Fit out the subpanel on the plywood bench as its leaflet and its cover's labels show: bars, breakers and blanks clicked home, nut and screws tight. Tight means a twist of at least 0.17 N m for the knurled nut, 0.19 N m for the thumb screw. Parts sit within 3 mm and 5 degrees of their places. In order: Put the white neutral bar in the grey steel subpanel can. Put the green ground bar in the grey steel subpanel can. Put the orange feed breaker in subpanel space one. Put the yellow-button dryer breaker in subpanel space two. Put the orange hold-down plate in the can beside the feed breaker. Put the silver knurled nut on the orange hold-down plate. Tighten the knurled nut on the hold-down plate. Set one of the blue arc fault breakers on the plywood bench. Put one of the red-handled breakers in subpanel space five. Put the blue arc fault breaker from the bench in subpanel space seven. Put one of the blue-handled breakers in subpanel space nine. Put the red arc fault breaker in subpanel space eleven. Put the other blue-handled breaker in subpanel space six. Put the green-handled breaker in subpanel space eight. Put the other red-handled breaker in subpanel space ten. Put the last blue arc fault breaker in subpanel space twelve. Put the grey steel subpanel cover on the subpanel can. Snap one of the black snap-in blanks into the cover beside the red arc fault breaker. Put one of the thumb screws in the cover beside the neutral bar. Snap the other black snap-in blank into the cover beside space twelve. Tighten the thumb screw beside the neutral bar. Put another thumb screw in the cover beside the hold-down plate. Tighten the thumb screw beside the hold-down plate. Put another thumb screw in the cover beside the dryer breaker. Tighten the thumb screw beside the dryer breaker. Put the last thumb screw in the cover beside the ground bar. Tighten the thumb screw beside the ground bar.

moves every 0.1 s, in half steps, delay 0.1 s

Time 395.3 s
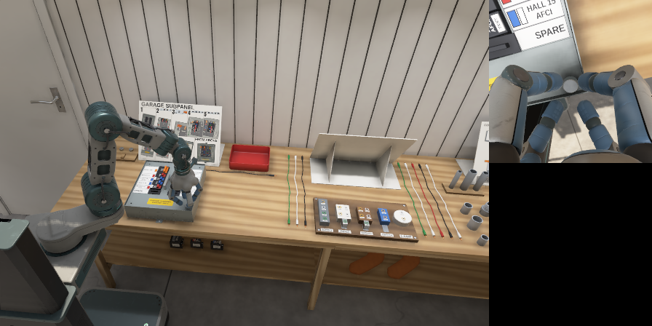C541 R445757492500600500543500410033t500474657i526500657m500526658r474500658e396647466

R453458549500460500500
R435486571500444500500
R427502582500436500500
R424502583500434500500
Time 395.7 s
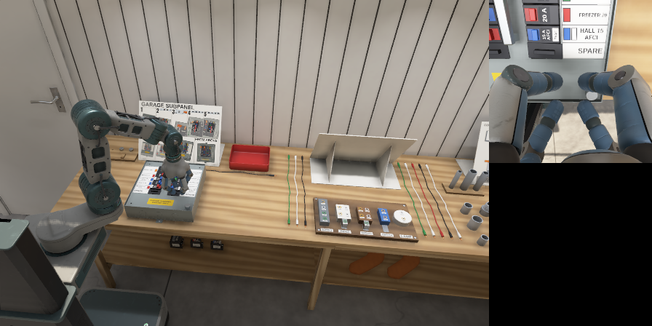C541 R433752506500600500573500432033t500474657i526500657m500526658r474500658e387646468

R424500580500434500500e484500523
R425500581499434502500e487502526
R426500579500434503500
R424500583502434501500
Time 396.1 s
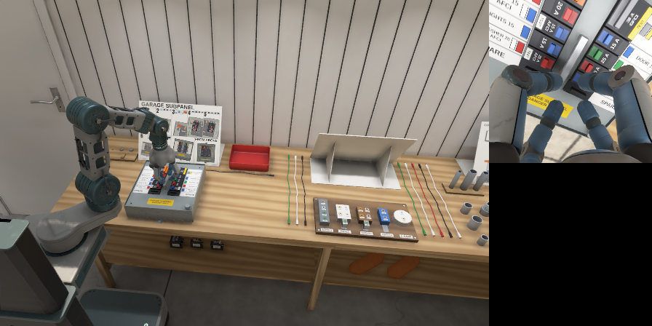C541 R417752523500600499597500475033t500474657i526500657m500526658r474500658e384646474

R424500583502436501500
R425502581500436500500
R426502579500434500500
R425500581502434501500
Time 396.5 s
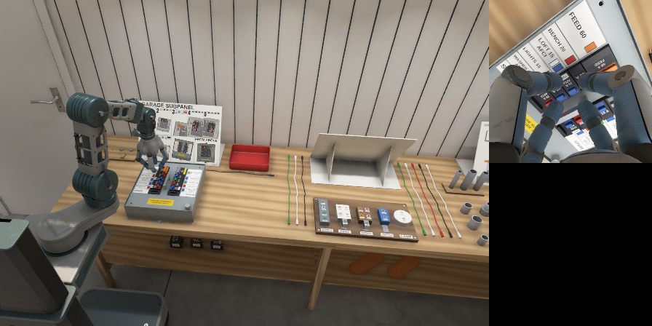C541 R401752541500600499597500523033t500474657i526500657m500526658r474500658e380647485

R425500581502436501500
R425500581502436501500
R425500581502434501500
R426500579501434498500
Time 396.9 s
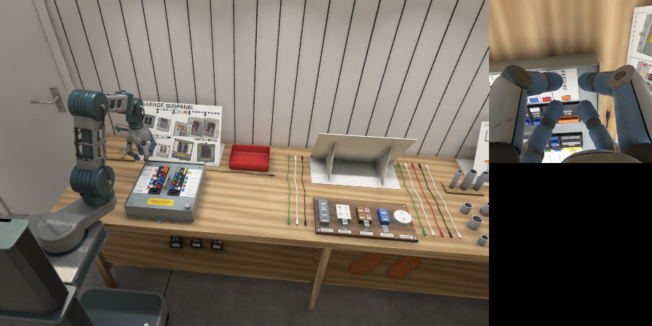C541 R385752558500600499575501566033t500474657i526500657m500526658r474500658e375651497

R425502581501436498500
R425502581502436501500
R425500581502434501500
R426500579503434500500
